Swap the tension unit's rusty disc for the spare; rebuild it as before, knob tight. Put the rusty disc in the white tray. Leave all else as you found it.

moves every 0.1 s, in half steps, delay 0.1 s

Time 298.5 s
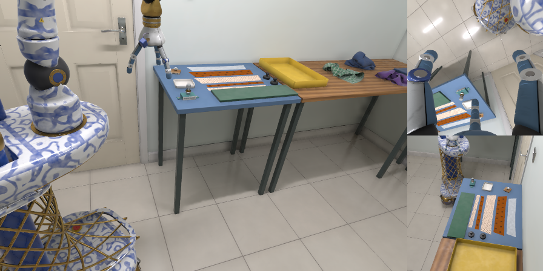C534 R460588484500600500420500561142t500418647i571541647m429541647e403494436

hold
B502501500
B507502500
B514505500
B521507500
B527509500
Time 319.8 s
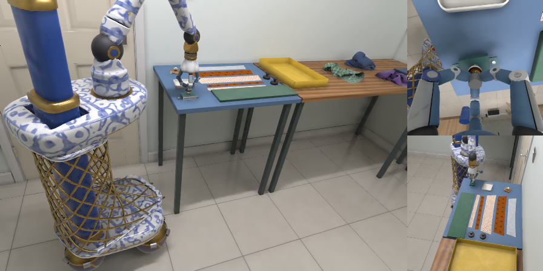C534 R493637557500600500599500487018t500483632i515509632m485508632e456508525

R500498500500382500500e527502467
R500498500500380502500
R500498500500382502500
R500498500500382500500
R498498500500380500500
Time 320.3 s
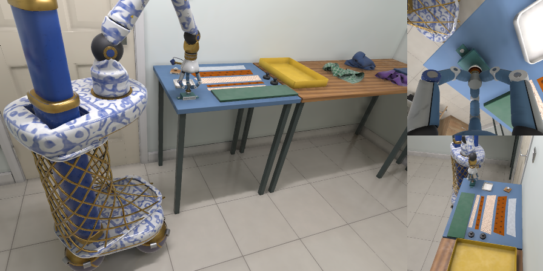C534 R493637557500600500559500581018t500483632i515509632m485508632e462509517

R500498500498380500500
R500498500498380500500
R500498500500382500500
R500498500500380502500
R500498500500382502500
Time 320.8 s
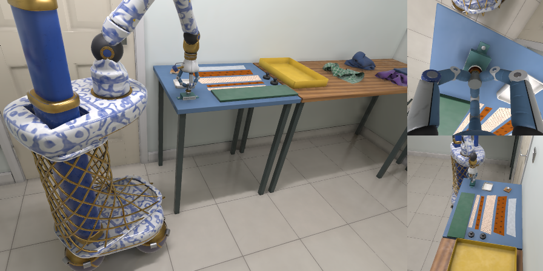C534 R492636557500600500457500590018t500483632i515508632m485508632e468511511

R500498500500380500500e529516465
R500498500500380500500
R500500500498382500500
R500498502498382500500
R500498502500380500500
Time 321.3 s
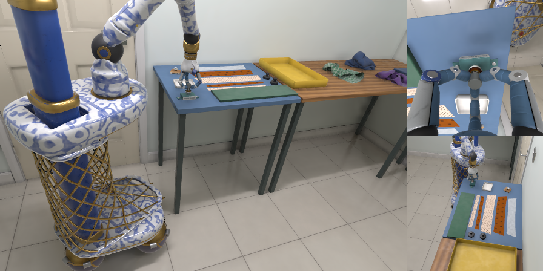C534 R492636557500600499400500505018t500483632i515508632m485508632e475516503

R500500502500380502500
R500498502500380502500e531530465
R500498502500388500500i487492491m512491490
R500500502500428500500
hold
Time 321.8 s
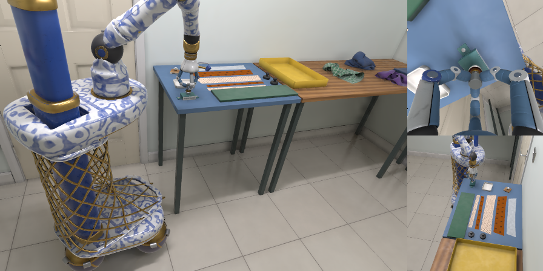C534 R492636557500600500444500417018t500483632i515509632m485508632e482522495

hold
hold
R500500500500500500500
hold
hold
hold
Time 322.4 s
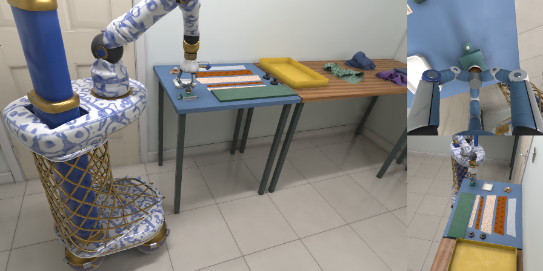C534 R492636557500600500449500414018t500483632i515509632m485508632e482522495

R500500500500500500500
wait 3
R500500502500504500500t500506497i491494494m509494494
R500498502500508500500t500502499i497498498m503498498
R500498502500508500500t500499500i500501500m499500500
R500500502500512500500t500498500i501501500m499500500
R500500500500532500500t500498500i501501500m499500500
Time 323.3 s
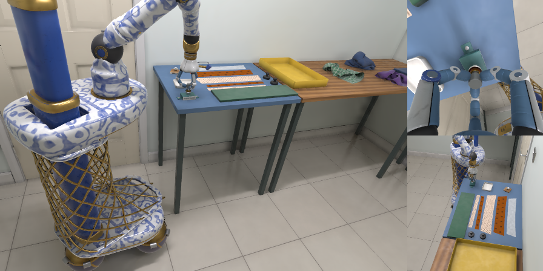C534 R492636557500600500445500416021t500482632i516510632m484509633e481521495

R500500500500556500500t500497499i501501499m498500499
R500500500500584500500t500496500i503502500m496502500
R500500500500606500500i504502500m495502500
R500500498500616500500m497502500
R500498498500618500500i501501500m499501500
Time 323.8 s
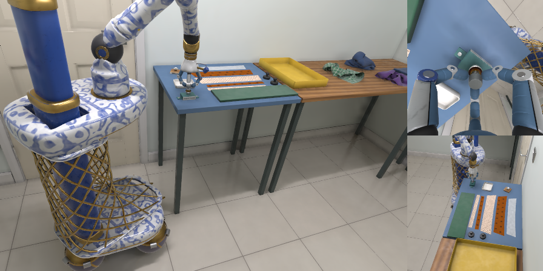C534 R492636557500600500405500470030t500477632i520511632m480511632e476516502

R500498500500618500500
R500498500500620500500
R500500500500618500500
R500500500500618500500
R500500500500618498500
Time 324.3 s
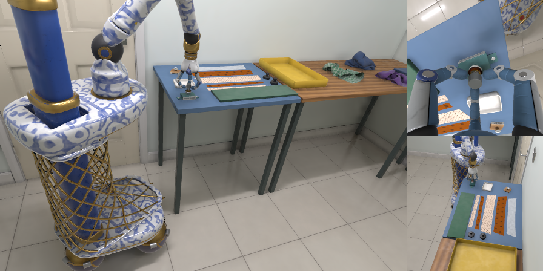C534 R492636557500600500428500569031t500477632i520512632m479511632e469512510

R500498500500618498500
R500498500502618500500e480492522
R500500500502616500500
R500500500500618500500
R500500500500618500500
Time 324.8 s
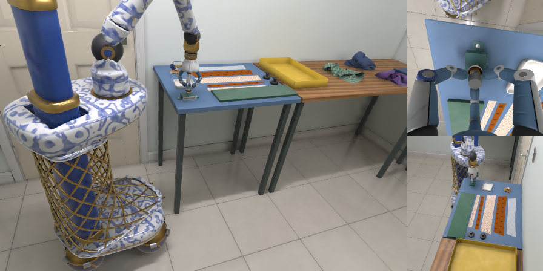C534 R493636557500600500525500597031t500477632i520512632m479511632e463509517

R500500500500618500500
R500500498500618500500
R500498500500620500500
R500498500500618500500
R500500500500618498500
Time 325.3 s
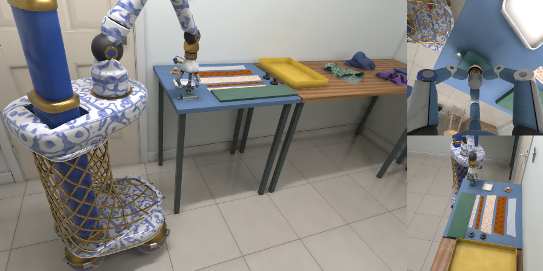C534 R493636557500600500597500524031t500477632i520512632m479511632e457508524

R500500500500618498500
R500500500502618500500
R500500500502620500500e484500520
R500500500500618500500
R500500500500618500500
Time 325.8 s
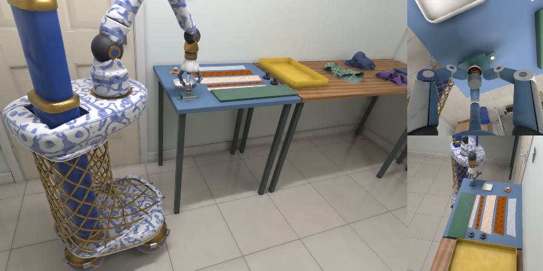C534 R493636557500600500568500426031t500477632i520512632m479511632e452508530

R500500500500618500500
R500500498500618500500
R500500500500618500500
R500500500500616500500
R500498500500618500500
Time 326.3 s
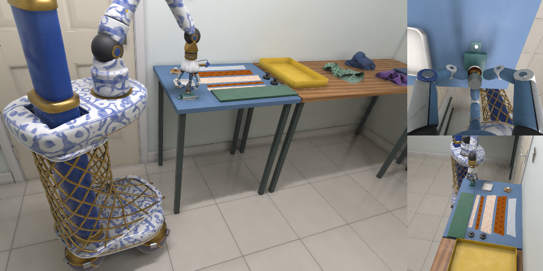C534 R493637557500600500468500405031t500477632i520512632m479512632e446510537

R500500500500610500500
R500500500500570500500
R500500500498528500500
hold
hold
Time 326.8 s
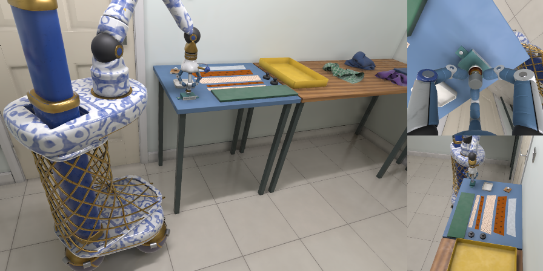C534 R493636557500600500418500443031t500477632i520512632m479512632e443511542

Rt500503500i498498500m502499500
Rt500505500i496497500m504498500
Rt500505500m504498500
Rt500504500i496498500m504498500
Rt500503500i496498500m504498500
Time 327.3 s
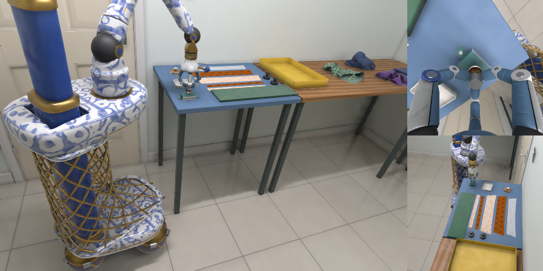C534 R493636557500600500418500442022t500482633i516510633m483510633e443511542

Rt500499500i499500500m501500500
Rt500502497i494497496m506497496
Rt500507495i489494492m511494492
R500500500500496500500t500510494i486492490m514492490
R500498500500474500500t500508495
R500498500500446500500t500506497i490494493m511494493e514492478
R500498500500416500500t500504498i492496495m509496495
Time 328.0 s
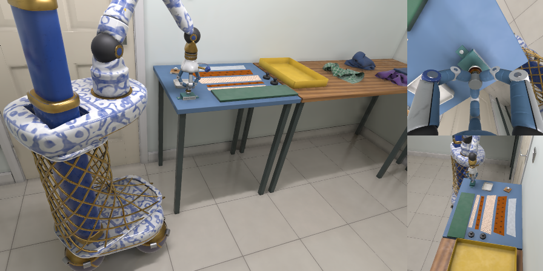C534 R493637557500600499431500428019t500483631i515508632m484508632e444511540

R500498500500394500500t500505497i491495494m510495494
R500498500500382500500t500507496i489494493m512494492
R500498500500382500500t500508495i488493491m513493491
R500498500500380500500
R500498500500380500500m513494491
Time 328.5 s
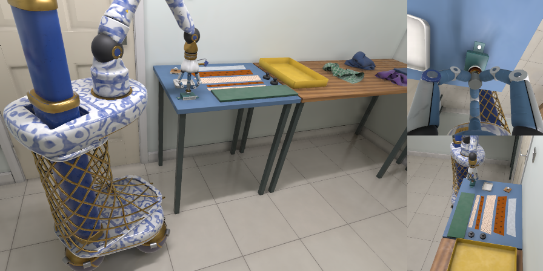C534 R493636557500600500525500403019t500483631i515508632m484508632e449509533

R500498500500382502500
R500498500500380502500
R500498498500380500500
R500498498500380500500
R500498500500380500500
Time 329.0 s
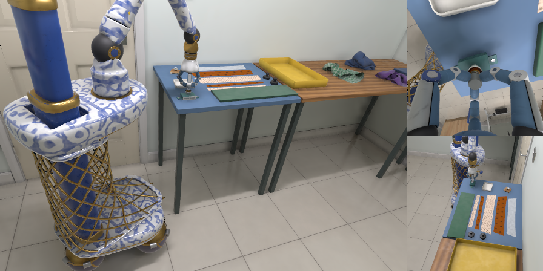C534 R492636557500600500597500476018t500483631i515509631m484508632e455508526

R500498500500382500500e525500469
R500498500500380500500
R502498500498380500500
R502498500498380500500
R500498500500380500500
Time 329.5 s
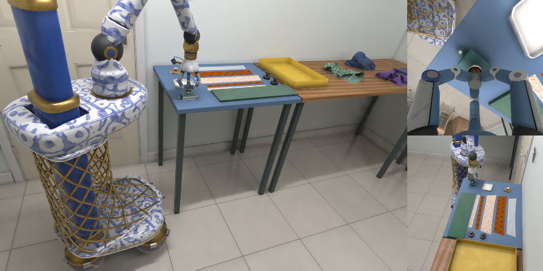C534 R492636557500600500567500574018t500483631i514509631m484508632e461509519

R500498500500380502500
R500498500498380502500
R500498500498380500500i489492492m513495491
R500498500500382500500e527510467
R500498500500380500500
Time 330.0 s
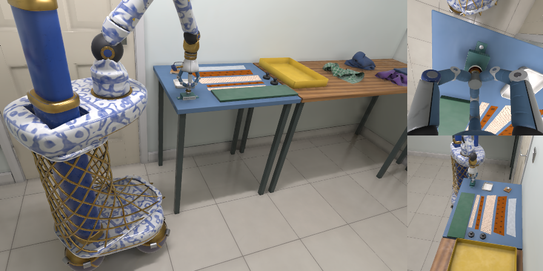C534 R492636557500600500467500594018t500483631i515508631m484508632e467510512

R500498500500380502500
R500498500500380500500
R500498500500380500500
R500498500498380500500
R500498500498380500500
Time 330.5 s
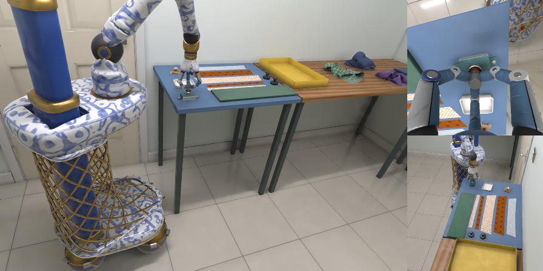C534 R492636557500600500401500515018t500483631i515508632m485508631e474514504

R498498500500380500500
R498498500500380502500e530526463
R498498500498382502500
R498498500500390500500
R498498500500428500500
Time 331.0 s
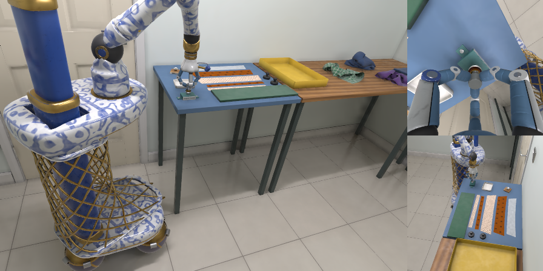C534 R492636557500600500438500421018t500483631i515508632m485508631e481520496

R500498500500472500500
hold
hold
R498498500500504500500t500506497i491494494m509495494
R498498500500506500500t500502499i497498498m503498498
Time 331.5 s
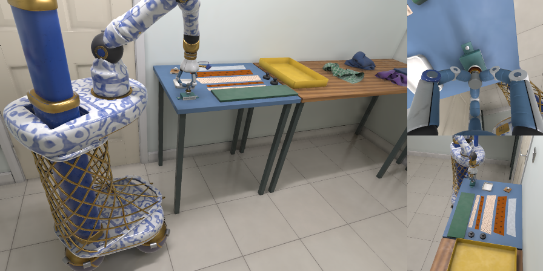C534 R492636557500600500448500415018t500483631i515508632m485508631e481521495

R498498500500508500500t500499500i500501500m499500500
R500498500500512500500t500499500i501501500m499501500
R500500500500530500500t500498500m499501500
R500500500500554500500t500498499i501501499m498501499
R500500500500584500500t500496499i502502499m497502499
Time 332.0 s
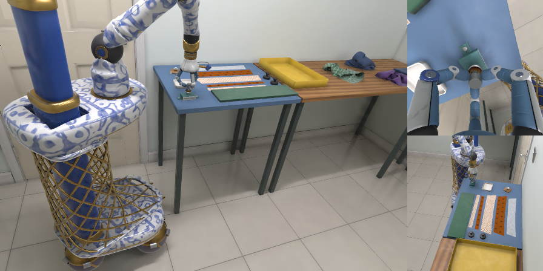C534 R492636557500600500430500429024t500480632i517509632m483509632e480519497

R500500500500606500500
R500498500502616500500t500498500i502501500m498501500e476480525
R500498500502618500500t500499501i502501501m499501501
R500498500500618500500
R500500500500620500500
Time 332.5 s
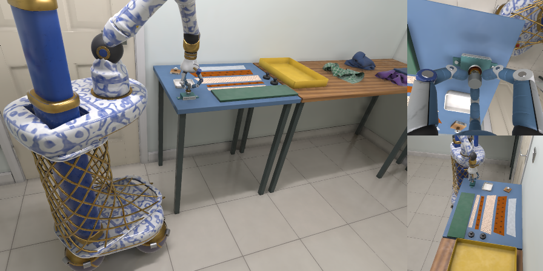C534 R492636557500600500402500522030t500477632i520511632m480511632e473514504

R500500500500618500500
R500498500500618500500
R500498500500618500500
R500500500500620500500
R500500500500618500500
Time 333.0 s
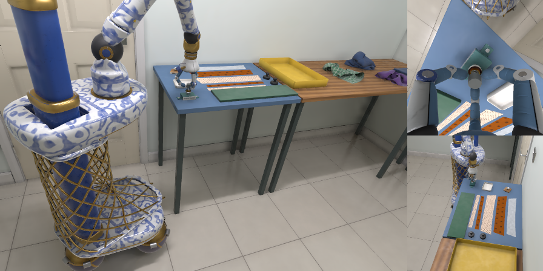C534 R492636557500600500472500596031t500477632i520511632m480511632e466510512

R500500500500620500500
R500500500500618498500
R500498500500618498500
R500498500500618500500
R500500500502620500500
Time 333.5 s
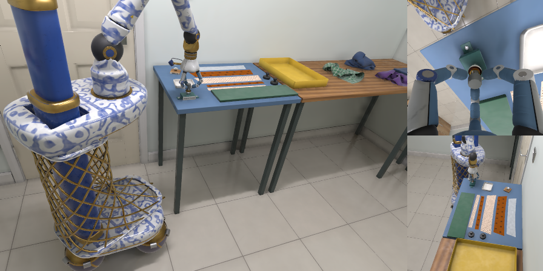C534 R492636557500600500571500570031t500477632i520511632m480511632e460508520

R500500500502618500500e484498520
R500500500500616500500
R500500500500616500500
R500500500500618500500
R500498500500618500500
